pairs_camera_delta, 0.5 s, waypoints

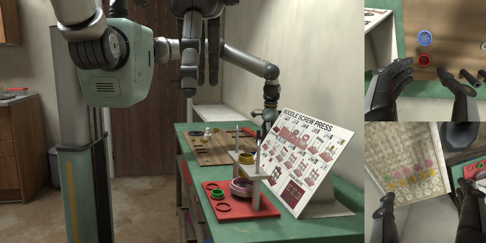R 20 -61 395, 0 97 22, 15 -22 96, 126, tips 0 -75 145, 23 74 147, 0 74 147, -23 74 147. L 411 77 1302, -1 97 22, -11 -22 97, 51, tips 0 35 145, 23 -33 147, 0 -34 146, -23 -34 146. Base. Camera 469, -1 -98 -22

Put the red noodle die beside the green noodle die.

R: position x=-1 y=+0 z=+0 | L: position x=+2 y=+58 z=+11 rotation rx=+0.2 ry=+0.1 rz=-0.5 grip=-1 thumb thumb_x=+0 thumb_y=+0 thumb_z=+0 index index_x=+0 index_y=+1 index_z=+0 middle middle_x=+0 middle_y=+1 middle_z=+0 ring ring_x=+0 ring_y=+1 ring_z=+0 | base forward=+0 left=+0 turn_left=+0.0
